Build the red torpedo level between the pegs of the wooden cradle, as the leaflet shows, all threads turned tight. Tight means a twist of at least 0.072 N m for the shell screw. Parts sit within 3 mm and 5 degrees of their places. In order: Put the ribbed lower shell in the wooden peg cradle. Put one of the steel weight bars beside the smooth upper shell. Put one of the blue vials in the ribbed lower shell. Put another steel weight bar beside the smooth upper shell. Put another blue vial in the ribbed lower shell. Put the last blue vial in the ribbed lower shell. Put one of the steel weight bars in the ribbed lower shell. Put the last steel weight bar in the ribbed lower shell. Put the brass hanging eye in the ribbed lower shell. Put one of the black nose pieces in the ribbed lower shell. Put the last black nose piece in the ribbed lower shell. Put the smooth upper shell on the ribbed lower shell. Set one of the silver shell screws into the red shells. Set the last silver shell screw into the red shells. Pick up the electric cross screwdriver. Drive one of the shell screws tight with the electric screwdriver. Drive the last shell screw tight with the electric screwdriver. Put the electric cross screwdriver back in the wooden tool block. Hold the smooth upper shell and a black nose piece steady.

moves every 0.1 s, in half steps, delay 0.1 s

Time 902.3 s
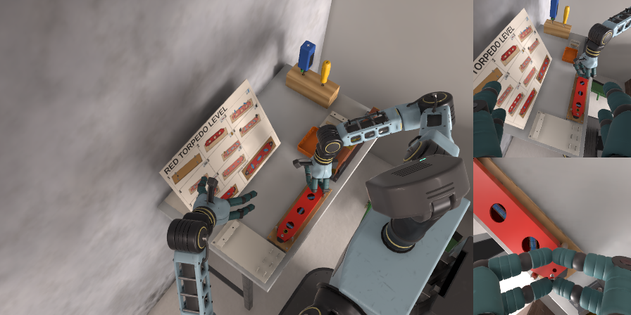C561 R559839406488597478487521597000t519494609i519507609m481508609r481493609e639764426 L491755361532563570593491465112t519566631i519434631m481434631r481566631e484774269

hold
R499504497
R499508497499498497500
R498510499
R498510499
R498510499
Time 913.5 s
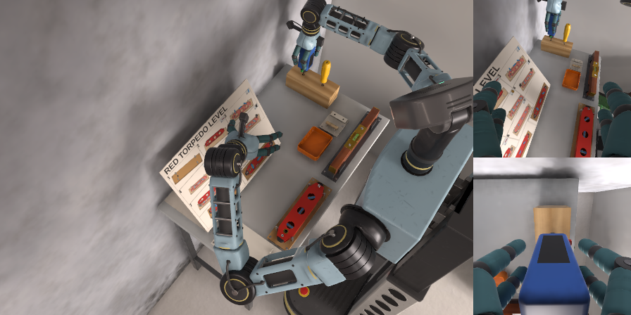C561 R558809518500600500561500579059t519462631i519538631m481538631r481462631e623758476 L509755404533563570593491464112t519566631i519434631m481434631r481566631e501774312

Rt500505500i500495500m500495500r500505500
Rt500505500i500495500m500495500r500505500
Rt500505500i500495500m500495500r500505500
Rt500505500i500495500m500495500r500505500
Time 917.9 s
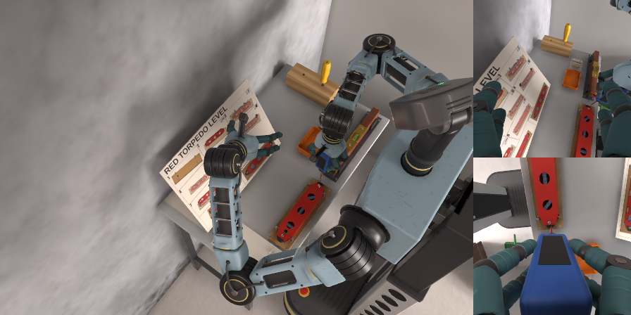C561 R564798408500600502425499566034t519476630i519526631m481526631r481475630e602755471 L509755403533563570593491464112t519566631i519434631m481434631r481566631e501774312

hold
hold
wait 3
R504498501
hold
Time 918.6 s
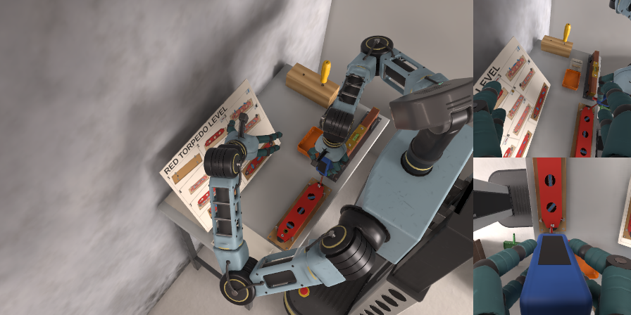C561 R564799406500600501423500564034t519476630i519526631m481526631r481475630e601755471 L509755404533563570593491464112t519566631i519434631m481434631r481566631e501774312

hold
R503498499
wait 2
R501500498501496503500
R501504498503492503500
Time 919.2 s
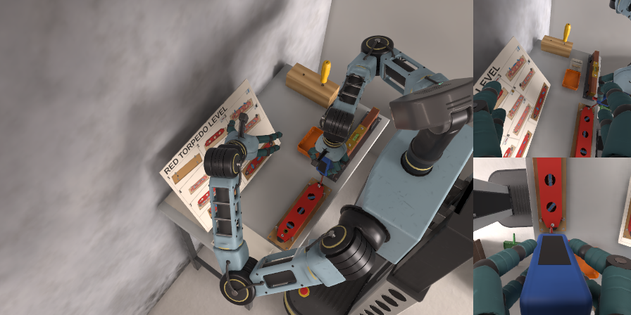C561 R564799406500600501423500564034t519476630i519526631m481526631r481475630e602756471 L509755404533563570593491464112t519566631i519434631m481434631r481566631e501774312

R501506498
R503506499
R503506499
R503506499
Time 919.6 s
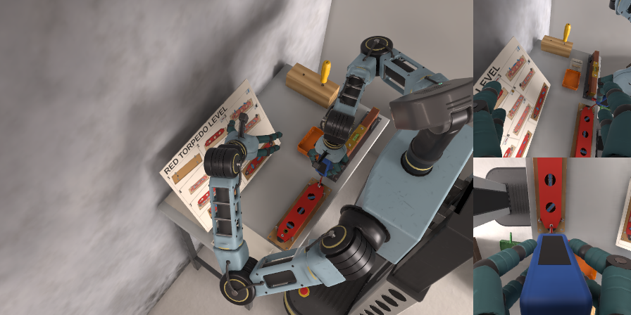C561 R564801406499600502421498561034t519476630i519526631m481526631r481475630e601756471 L509755404533563570593491464112t519566631i519434631m481434631r481566631e501774312

R503506499
R503506499
R503508499t499536481i500446456
R503508499
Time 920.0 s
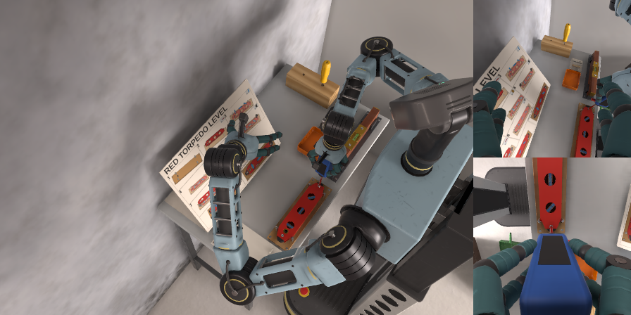C561 R564802406499600502421498561034t519476630i519526631m481526631r481475630e602756471 L509755404533563570593491464112t519566631i519434631m481434631r481566631e501774312

R503508499
R502510501
R502510501
hold
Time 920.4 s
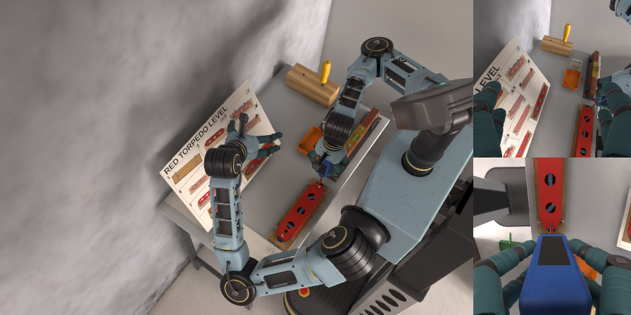C561 R564802406499600502421498561034t518476630i519526631m481526631r481475630e602757471 L509755403533563570593492464112t519566631i519434631m481434631r481566631e501774312

hold
hold
hold
R503510499
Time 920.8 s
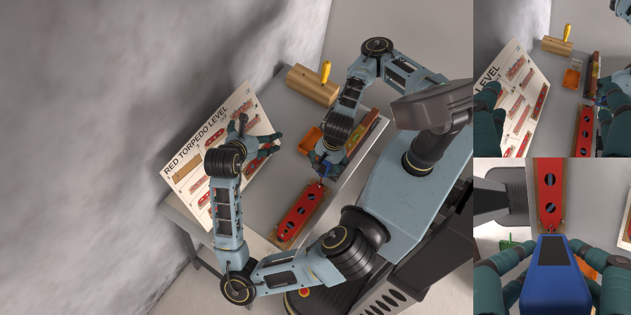C561 R564802406499600502421498561034t518476630i519526631m481526631r481475630e602757471 L509755403533563570593491464112t519566631i519434631m481434631r481566631e501774312

hold
hold
R502510501
hold
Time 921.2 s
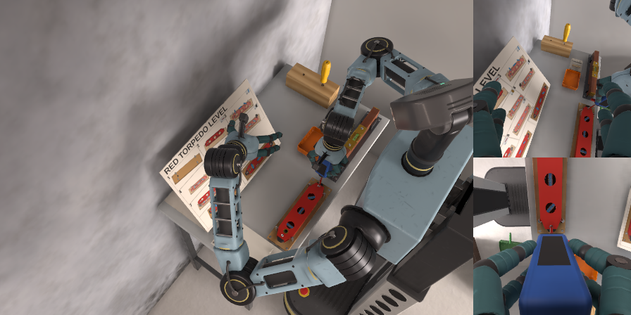C561 R564802406499600502421498561034t518476630i519526631m481526631r481475630e602757471 L509755403533563570593491464112t519566631i519434631m481434631r481566631e501774312

hold
hold
R504510500
hold
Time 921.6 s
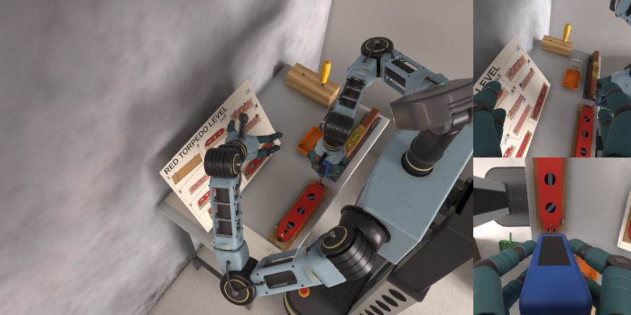C561 R564803406499600502421498561034t518476630i519526631m481526631r481475630e602757471 L509755403533563570593491464112t519566631i519434631m481434631r481566631e501774312

hold
R502510501
hold
hold
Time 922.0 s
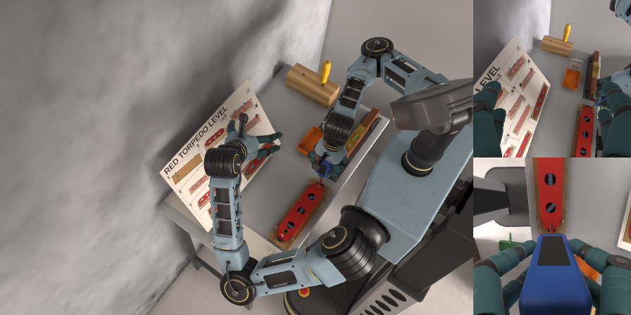C561 R564803406499600502421498561034t518476630i519526631m481526631r481475630e602757471 L509755403533563570593491464112t519566631i519434631m481434631r481566631e501774312

hold
hold
hold
R503510499
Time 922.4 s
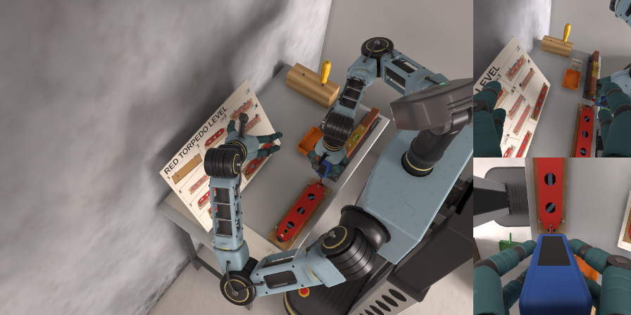C561 R564803406499600502421498561034t518476630i519526631m481526631r481475630e602757471 L509755403533563570593491464112t519566631i519434631m481434631r481566631e501774312

hold
hold
hold
hold
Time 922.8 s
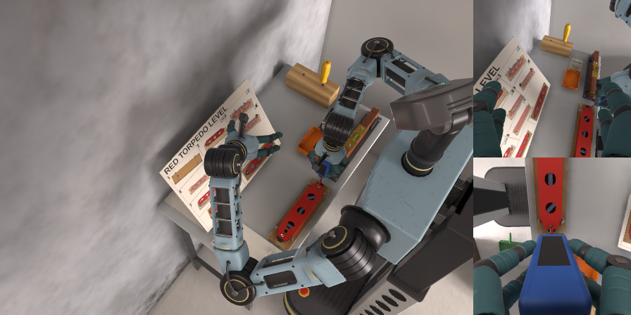C561 R564803406499600502421498561034t518476630i519526631m481526631r481475630e602757471 L509755403533563570593491464112t519566631i519434631m481434631r481566631e501774312

hold
hold
hold
hold
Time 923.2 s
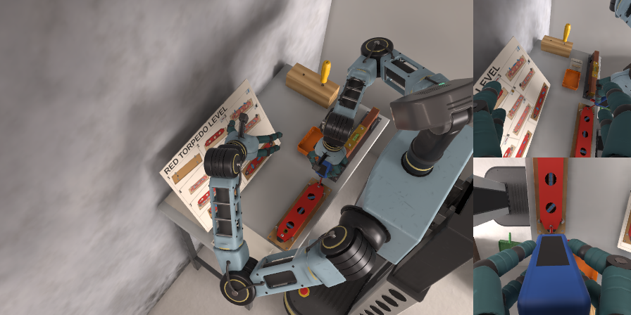C561 R564803406499600502420498560034t518475630i519525631m481526631r481475630e602757471 L509755403533563570593491464112t519566631i519434631m481434631r481566631e501774312

hold
Rt501538482i500448458m500446457r500551462
hold
R502508501
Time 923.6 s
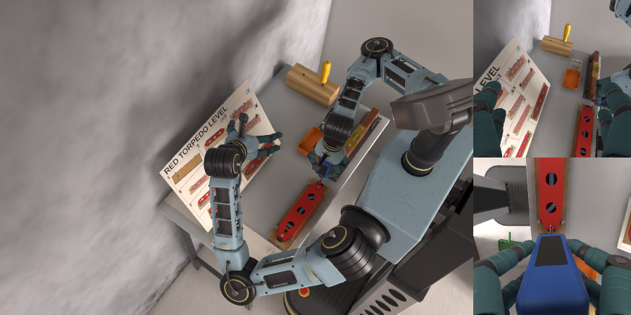C561 R564803406499600502420498559034t518474630i519524630m481526631r481476630e602757471 L509755403533563570593491464112t519566631i519434631m481434631r481566631e501774312

hold
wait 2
R502508501500490500500
R502508501499480502500
R502508501499480502500
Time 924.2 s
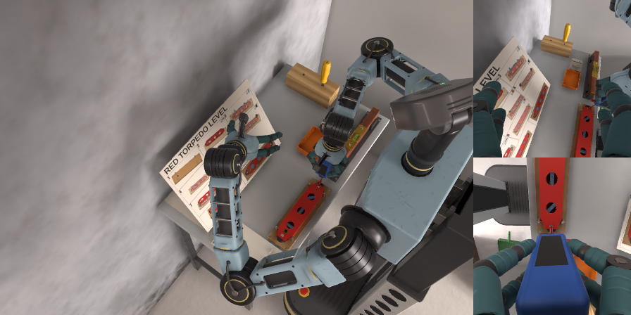C561 R564803406499600502418498557034t519475630i519525630m481526631r481475630e602757471 L509755403533563570593491464112t519566631i519434631m481434631r481566631e501774312

R502506501
R502502501r500553461
R502496501
R502490501
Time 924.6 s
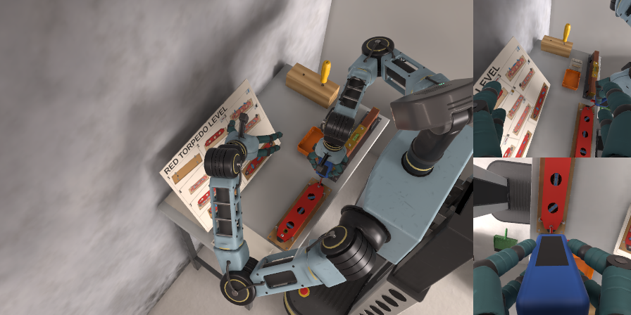C561 R564803406499600502414498551034t519475630i519525631m481525631r481475630e602757471 L509755403533563570593491464112t519566631i519434631m481434631r481566631e501774312

R501482498
R494472487
R484468470500502500500
R461470445500506500500e423474462
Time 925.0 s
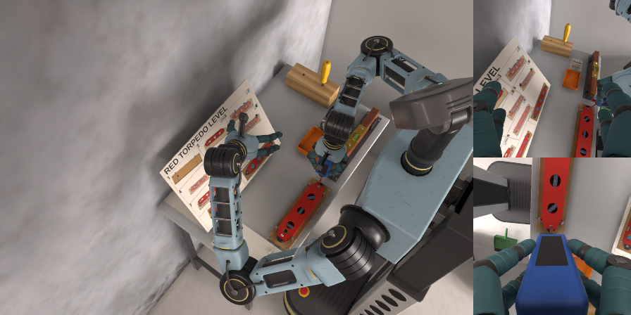C561 R563801406498600502414498551034t519475630i519525631m481525631r481475630e601756471 L509755404533563570593491464112t519566631i519434631m481434631r481566631e501774312

R441476420500508500500e399468444
R428484402500508500500e389474421
R423490393500508500500e394482408
R420494390
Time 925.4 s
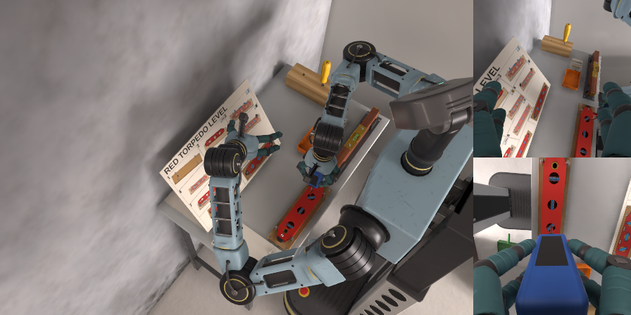C561 R553797393499600502416498555034t519475630i519525631m481525631r481475630e587752463 L509755404533563570593491464112t519566631i519434631m481434631r481566631e501774312

R421496388499506502500
R422500391499506502500
R425504394499508504500
R437510412499508504500
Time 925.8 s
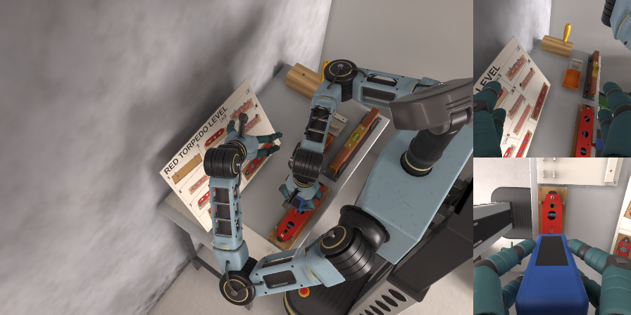C561 R540797374500600503419498558034t519475630i519525631m481525631r481475630e571751445 L509755403533563570593491464112t519566631i519434631m481434631r481566631e501774312

R453512433499508504500
R475508460
R489504483
hold
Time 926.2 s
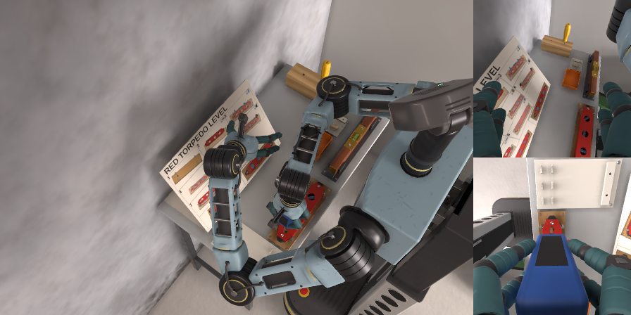C561 R532799363499600503421498561034t519475630i519525631m481525631r481475630e566751431 L509755403533563570593491464112t519566631i519434631m481434631r481566631e501774312

hold
hold
hold
R498500499498502499500
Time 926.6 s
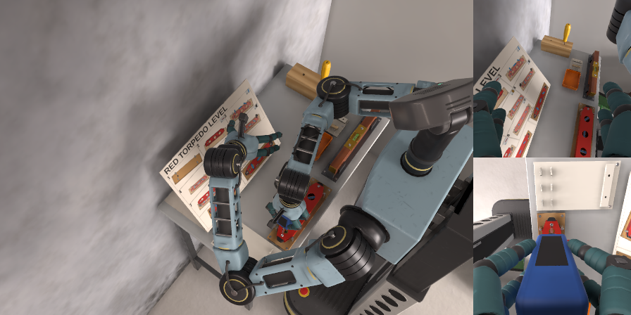C561 R532799363499600502421498561034t519475630i519525631m481525631r481475630e566751431 L509755403533563570593491464112t519566631i519434631m481434631r481566631e501774312

R496502500499506497500
R497504501
R499506502499504497500
R502506501
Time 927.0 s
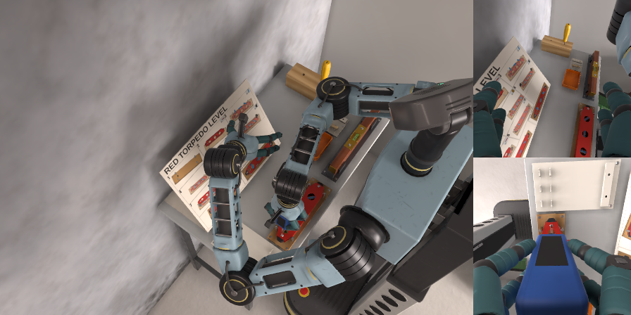C561 R531800363500600502423499563034t519475630i519525631m481525631r481475630e566751430 L509755403533563570593491464112t519566631i519434631m481434631r481566631e501774312

R502506501
R504506501
R504508501
R504508500
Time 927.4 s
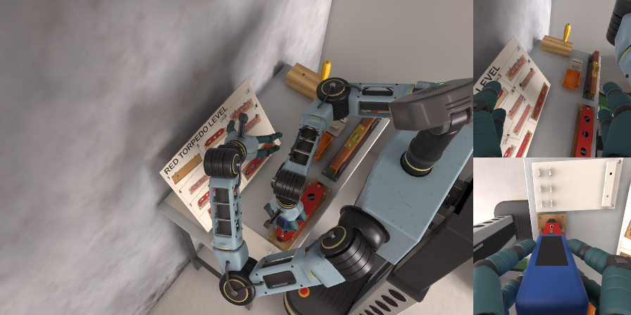C561 R531802363501600501423500564034t519475630i519525631m481525631r481475630e566752430 L509755403533563570593491464112t519566631i519434631m481434631r481566631e501774312

R504508500
R503508499
R502508501
R502510501
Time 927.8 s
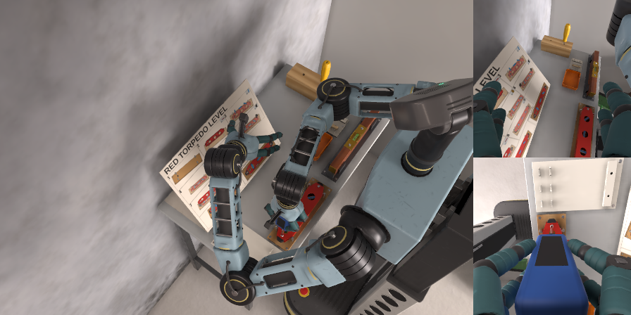C561 R531802363500600501423499564034t519475630i519525630m481525631r481475630e566752430 L509755403533563570593492464112t519566631i519434631m481434631r481566631e501774312

hold
hold
hold
hold
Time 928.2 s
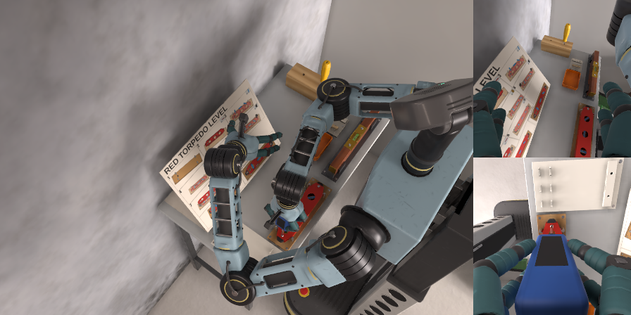C561 R531802363500600501423499563034t519475630i519525630m481525630r481475630e566752430 L509755403533563570593491464112t519566631i519434631m481434631r481566631e501774312

hold
hold
R502510501
hold
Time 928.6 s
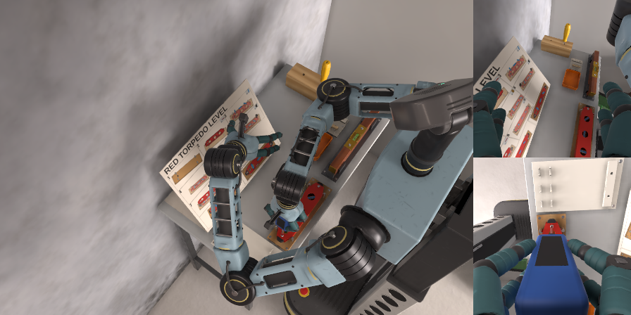C561 R531802363500600501423499563034t519475630i519525630m481525630r481475630e566752430 L509755403533563570593491464112t519566631i519434631m481434631r481566631e501774312

hold
hold
hold
hold
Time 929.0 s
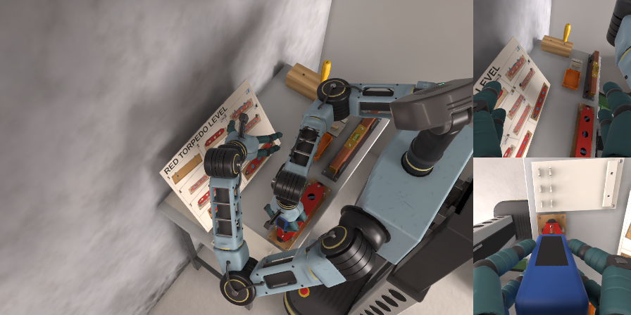C561 R531803363501600501423499563034t519475630i519525630m481525630r481475630e566752430 L509755403533563570593491464112t519566631i519434631m481434631r481566631e501774312

R504510501
hold
hold
hold
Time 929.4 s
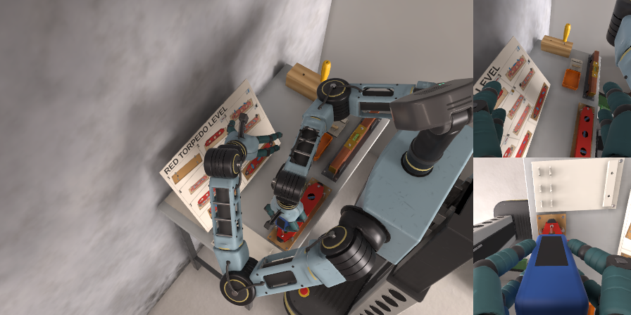C561 R531803363500600501423499563034t519475630i519525630m481525630r481475630e566753430 L509755403533563570593491464112t519566631i519434631m481434631r481566631e501774312

hold
hold
Rt499537483r501553460
hold
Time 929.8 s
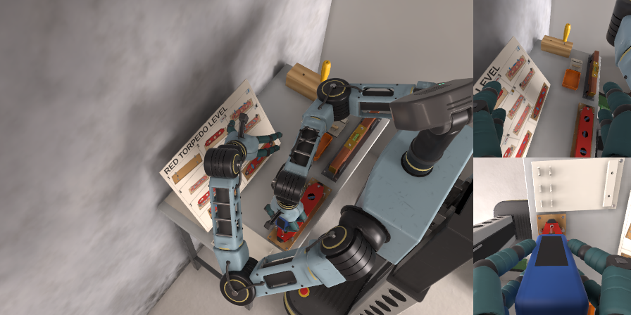C561 R531803363500600501423499563034t519475630i519525630m481525630r481475630e566753430 L509755403533563570593491464112t519566631i519434631m481434631r481566631e501774312

R502508501
hold
R502508501
hold
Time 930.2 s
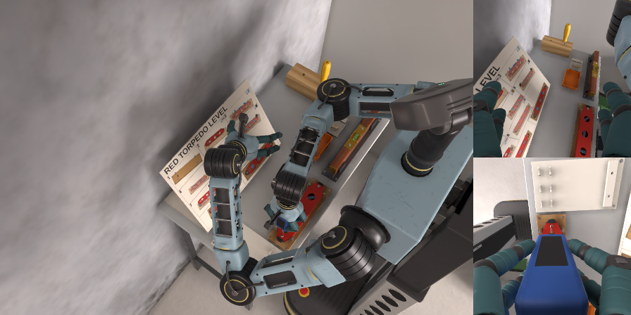C561 R531803363500600501423500563034t519475630i519525630m481525631r481475630e566753430 L509755403533563570593491464112t519566631i519434631m481434631r481566631e501774312

hold
R502508501
hold
hold
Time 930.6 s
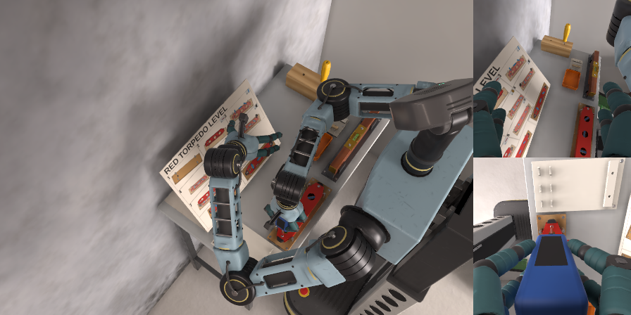C561 R531803363501600501423500563034t519474630i519525630m481525631r481475630e566753430 L509755403533563570593491464112t519566631i519434631m481434631r481566631e501774312

hold
hold
hold
hold
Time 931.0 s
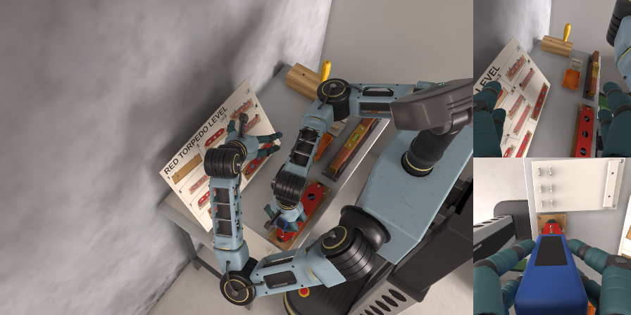C561 R531803363501600501422500563034t519474630i519524630m481525631r481475630e566753430 L509755403533563570593491464112t519566631i519434631m481434631r481566631e501774312

hold
hold
hold
hold
